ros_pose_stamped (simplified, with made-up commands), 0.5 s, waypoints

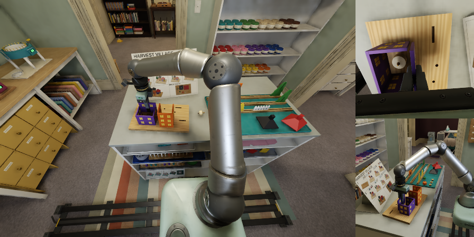R 499 308 99, 0 0 -100, 100 -9 0, 5. Base. Head -2 51. Camera 8 148 589, 62 -2 -78, -3 -100 0
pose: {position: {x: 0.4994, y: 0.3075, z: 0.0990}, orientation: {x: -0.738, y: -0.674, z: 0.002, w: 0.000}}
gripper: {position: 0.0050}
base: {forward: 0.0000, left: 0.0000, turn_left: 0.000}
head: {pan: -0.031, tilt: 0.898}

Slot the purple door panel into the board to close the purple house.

pose: {position: {x: 0.4996, y: 0.3065, z: 0.0960}, orientation: {x: -0.739, y: -0.674, z: 0.001, w: 0.001}}
gripper: {position: 0.0002}
base: {forward: 0.0000, left: -0.0003, turn_left: 0.000}
